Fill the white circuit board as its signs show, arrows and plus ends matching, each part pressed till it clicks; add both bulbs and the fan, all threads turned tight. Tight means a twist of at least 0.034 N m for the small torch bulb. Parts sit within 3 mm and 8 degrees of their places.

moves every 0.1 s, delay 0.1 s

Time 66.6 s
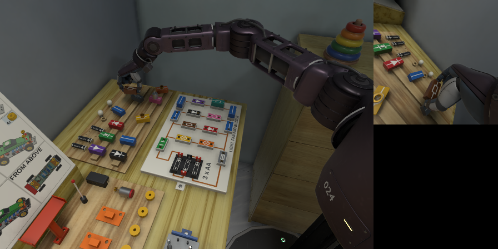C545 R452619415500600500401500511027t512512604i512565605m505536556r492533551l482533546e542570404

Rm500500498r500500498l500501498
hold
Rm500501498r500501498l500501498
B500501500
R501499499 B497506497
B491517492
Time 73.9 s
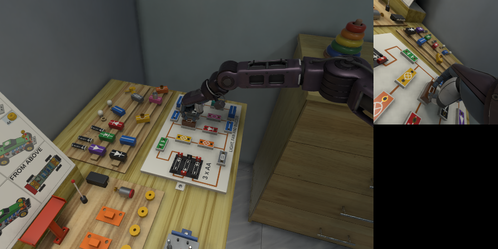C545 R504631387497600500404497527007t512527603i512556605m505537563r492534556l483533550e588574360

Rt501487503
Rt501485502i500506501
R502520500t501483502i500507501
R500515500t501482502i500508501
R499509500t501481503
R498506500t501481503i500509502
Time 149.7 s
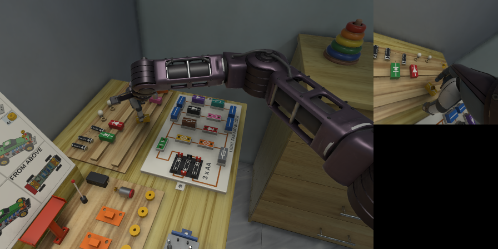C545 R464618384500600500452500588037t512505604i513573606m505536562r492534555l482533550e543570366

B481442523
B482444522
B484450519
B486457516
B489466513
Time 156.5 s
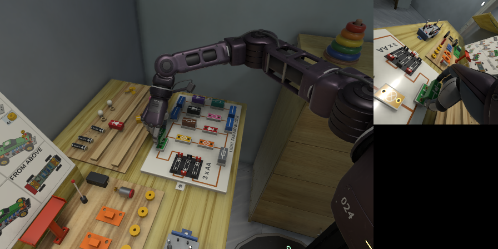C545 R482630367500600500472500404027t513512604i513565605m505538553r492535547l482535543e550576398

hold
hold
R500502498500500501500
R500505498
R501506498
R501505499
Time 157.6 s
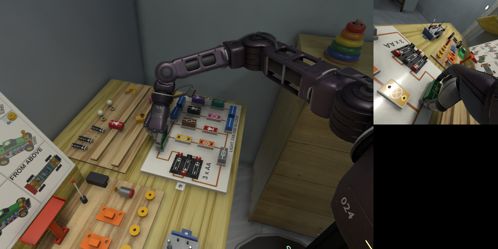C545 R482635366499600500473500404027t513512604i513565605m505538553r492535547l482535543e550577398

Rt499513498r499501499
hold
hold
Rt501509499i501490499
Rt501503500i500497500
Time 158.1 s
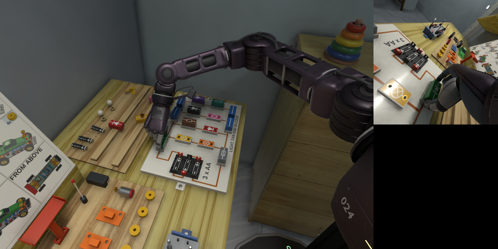C545 R482635366498600501473500404027t511512604i513565605m505538553r491536547l482535543e550577398

Rt501499500i500501500
Rt500497500i500503500
Rt500496500i500504500
hold
Ri500503500m500499502r500499502l500500501
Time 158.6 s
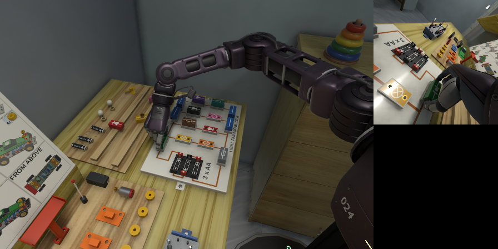C545 R482635366498600501473500404033t512508604i512569605m505538553r491536547l482535543e550577398

Rt501499500m500500505r500499503l501498503
R500499499t501500500m500499506r501497504l501498504
R500493500m500499506r500499505l500499503
R501486500m500500504l501499503
R501485500m500500503r500500503l500500504
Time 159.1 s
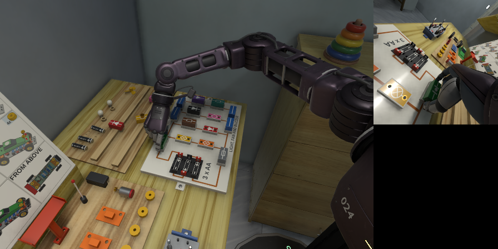C545 R482633366498600501473500404034t512507604i512571605m505536560r492534552l482533546e551576398

R501489499t500507500i500494500r500500503
R500494499500500499500t500513500i500488500l500500502
Ri500488500
R499499499499500499500t501505500i501495500
R500500499t501518496i502482495m500500498r500500499l500500498
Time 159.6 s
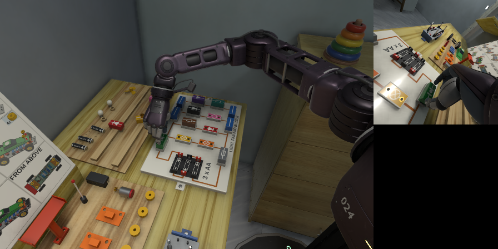C545 R482630366499600501473500404018t513518604i513560605m505536562r492534555l482533550e551576398

R500501499t500502500i500498500m500500501r500500501l501500500
R500502499t500506499i500492499m500501500r500501500
R501505500t499494502i499507502m500500501r500500501l500500501
R501507501t500496501
R501509502
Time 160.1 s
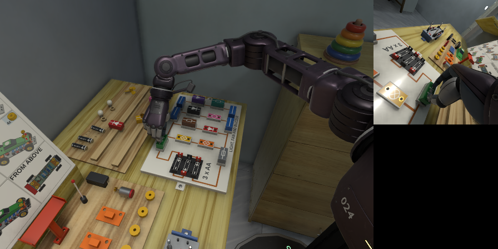C545 R482631366499600500473500404008t513525604i513553604m505537562r492534555l482533550e550576398

R501512502t500495501i499506501
R502516503501500499500t500494501
R502519503t500493502i499507502
R502520503t500492502
R501520503t500491502i499507502
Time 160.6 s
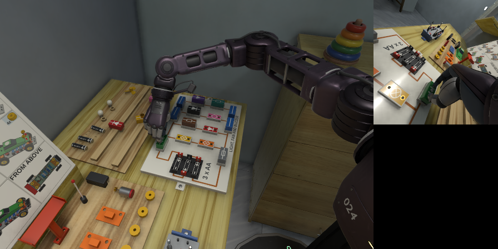C545 R482631367498600499472499404007t512526603i513555604m505536562r492534556l482533550e550577398

Rt501490502i500508502
Rt501488503
R501519503t501485502i500511502
R501514501t501484502i500512502
R501509499t500482502i499513502
R500505498t501482502i499514502
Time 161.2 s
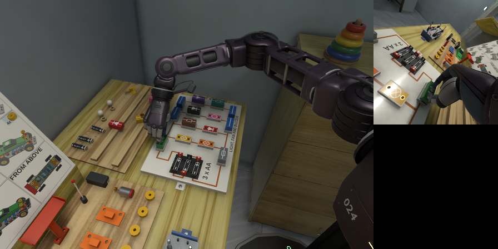C545 R482631367499600500472499404011t513523604i513555604m505536562r492534556l482533550e550577398

R500502497t500483502i499515502
R499495495500501499500t500495501i499515502
R495488491500503500500t499501499i499520500
R484481480501509500500t499497499i500516498
R474478469501514500500i500505499
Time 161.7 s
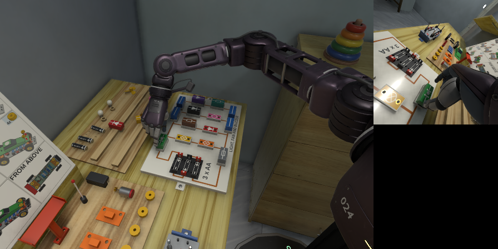C545 R479627363500600500467500406034t513510605i512576606m505536562r492534556l482533550e549576397

R467479460500517500500t500496500i500498500
R465482458500517500500e471492484
R471486465500514501500i500496500
R480489475500511501500
R491495488
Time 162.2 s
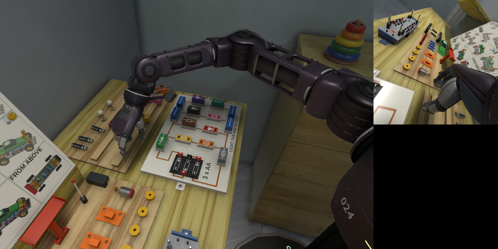C545 R464618346500600500444500417037t513505605i512573606m505536562r492534556l482533550e536573391

hold
R500500499
hold
B500500499
B501497491
B501491475
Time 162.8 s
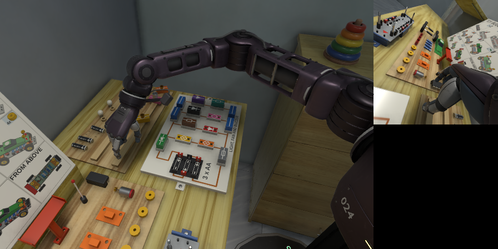C545 R463618346500600500442500419037t513505605i512573605m505536562r492534556l482533550e536573391

B502485457
B502480443
B502476435
B502475431
B502477435
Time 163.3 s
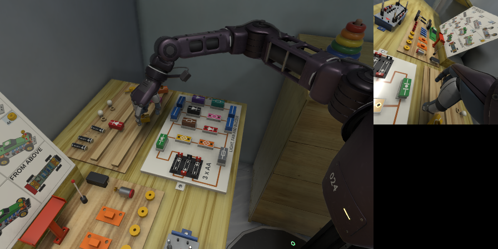C545 R477618383500600500427500432037t513505605i512573605m505536562r492534556l482533550e557573412

B502479441
B501484455
B501490472
B500496489
hold
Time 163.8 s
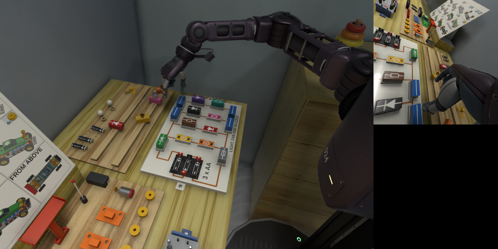C545 R491618407500600500418500443037t513505605i512573605m505536562r492534556l482533550e574573424

hold
hold
hold
R491502495500503500500
R479504488500507500500
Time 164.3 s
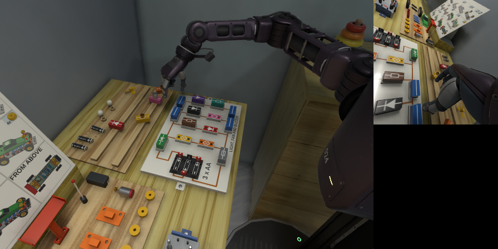C545 R489618406500600500417500444037t513505605i512573605m505536562r492534556l482533550e573573423

R466507481500512500500
R457509477500516500500
R453512475500517500500
R455514477501517501500
R470516484501512501500
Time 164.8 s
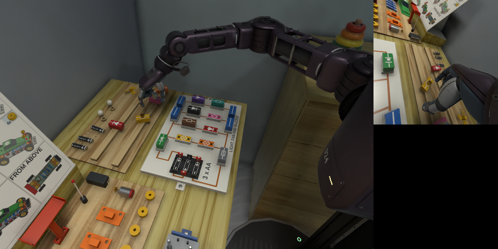C545 R468624395501600500406500467037t513505605i512573605m505536562r492534556l482533550e555574415

R485516491500507501500
R495511496
hold
R500500499501501500500
hold
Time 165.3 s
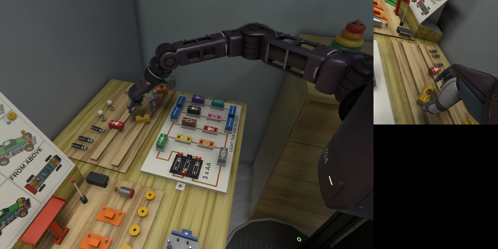C545 R464628393500600500404500473037t513505605i512573605m505536562r492534556l482533550e551576413

R501499499500500500500
hold
hold
R500504499e498499499
R500509499
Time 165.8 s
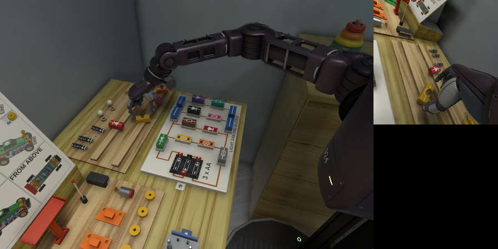C545 R464629393500600500404500473037t513505605i512573605m505536562r492534556l482533550e551576413

R500511499
R501512499
R501511499
R501511498t500502500i500496500
R501508498
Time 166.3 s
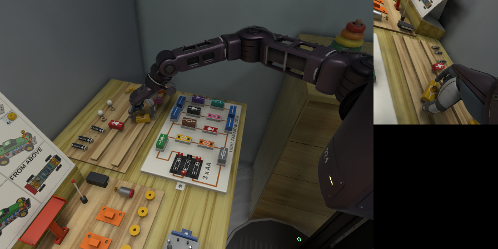C545 R464635393500600500404500473036t513506605i512572605m505536562r492534556l482533550e550579412

R500505499t500502500i500496500
Rt500503500i500495500
Ri500495500
Rt500503500i500495500
Rt500503500i501500500
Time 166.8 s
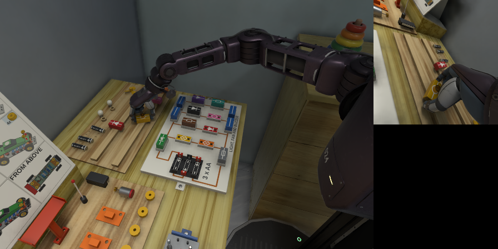C545 R464637393500600500404500473030t513509605i512566606m505536562r492534556l482533550e550580412

Rt500504500
Rt500501500i500497500
Rt500504499i500491499m500500499r500500499l500500499
R501500499t501508499i501486498m500500497r500500497l501500498
Rt501511499i502486498
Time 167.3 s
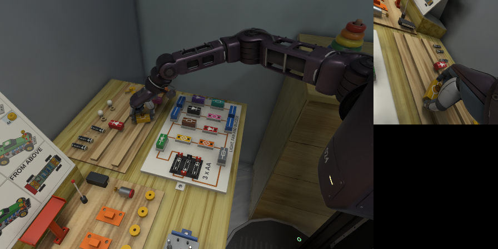C545 R464637393500600500404500473028t513511604i512565605m505536561r492534555l482533549e550580412

Rt501512499i502486498m500500497l501501498
Rm500500497r500500498l501500498
R501498499r500500498
R502491498501501500500m500500497r500500498l500500498
R505484496501503500500
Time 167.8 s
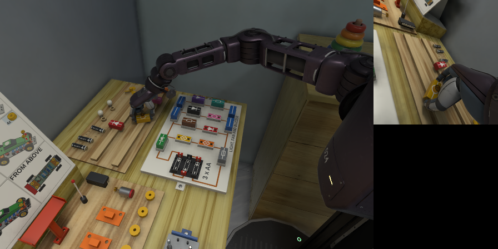C545 R464636393500600500403500474027t513511605i513565605m505536557r492534551l483533546e550579412

R520481488500509500500m500500498r500500498l500500498
R536482479500515500500
R550485471500521500500t501512498m500501498r500500498l500500498
R555489467500523500500
R556493465500524500500e519497510
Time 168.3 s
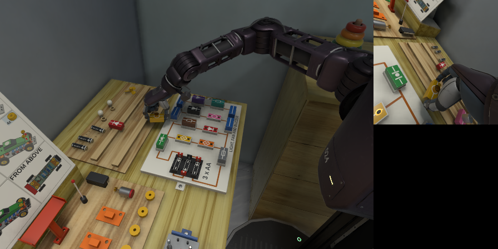C545 R482628383500600500400500502028t513511604i513564606m505537554r492533549l482533544e562574419

R553497468500523500500m500501499r500501499l500501499e508499504
R539505476499517500500e503506501
R522512487500511499500e499509500
R509510494500505499500
Rr499501499l500501500
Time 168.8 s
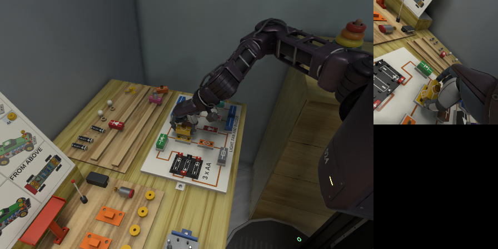C545 R499631373499600500404499528028t513511604i513564606m505538553r492534548l482534543e563576420

hold
hold
R499502498499499500500
R498505498
R499506499499500501500
R500505499
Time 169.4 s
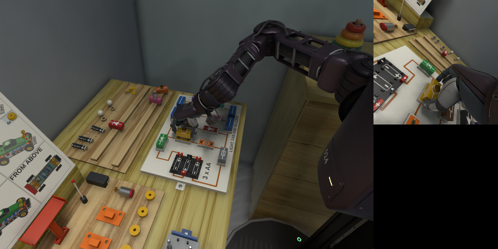C545 R498632372499600499404499527028t513511604i513564606m505538553r491535547l482535543e563577420

R500504499
R500504499
R500505499
R501505499
hold
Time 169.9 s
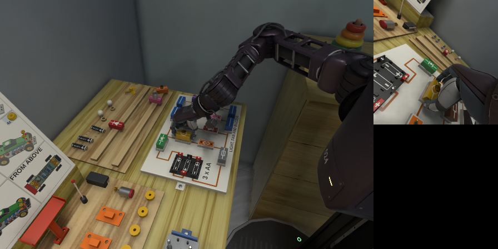C545 R498635372499600498404499527028t513511604i513564606m505538553r491535547l482535543e563579419

hold
R500500499
hold
Rt501509499i500490498r500501500
Rt501503500i500497500
Rt500499500i500501500r500499500
Rt500497500i501503500r500499500
Rt500495500i501505500
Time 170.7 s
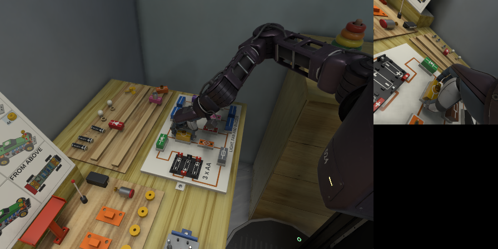C545 R498635372499600498404499527031t513509604i513566606m505538553r491535547l482535543e563579419

Rt500496500
Rt500499500i500504500m500499502r500500501l500500501
Rm500499505l500500503
Ri499501500r500499505l500499503
R501499499m500500505r500499504l501498505
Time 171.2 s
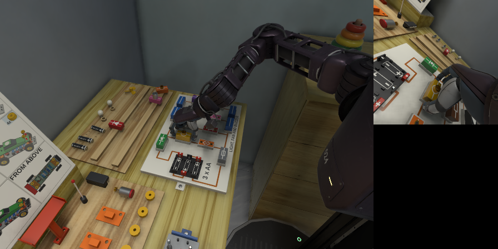C545 R498635372499600498404499527035t513506604i513571606m505537557r491534549l481535545e563579419

R502498499m500500505l501498503
R502492499r500500502l501499502
R501486499t499501500r500500502l500500501
R500485499m500500501l500500502
R500489499t499506500i500495500r500500502
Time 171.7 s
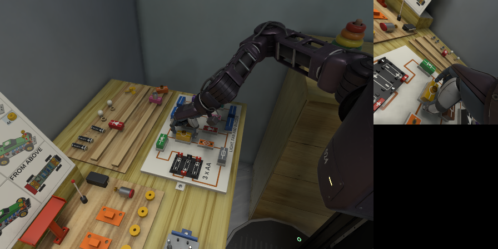C545 R499631372499600498404499527035t513507604i513571606m505537562r492534554l482533549e564577420

R500494499t500512500i500489500r500500502
R501498499501500499500t500512500i500489500
Rt500503500i500496500e498496499
R500501498501500499500t501517496i502482495m500500499r500500499l501500499
Rt500503500i500497500m500500501r500501500l501500500e497494499
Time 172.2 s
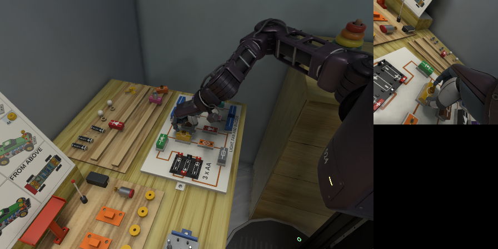C545 R499630372500600500404500527017t513519604i513559605m505537562r492534555l482533550e563575420

R500502499r500501500
R501505499t501508498i501491498m500499500r500500499l500500499
R502508499t500498501i500502500m500499500r500499500l499500500e500500500
R503510499l500500501
R504512498t499493502i499506501m500500501r500500501l500500501
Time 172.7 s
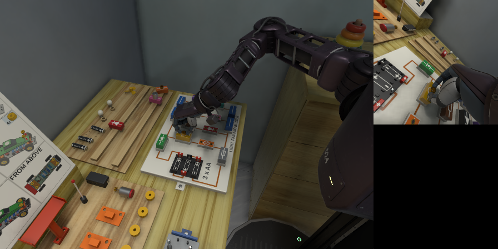C545 R499631372499600500404499527005t513527603i513553604m505536562r492533555l482533550e562574419

R504516498t499492502i499507502
R504519498t499489502
R504520499t500487503i499507502
Rt500485503
Rt500483503i499507502
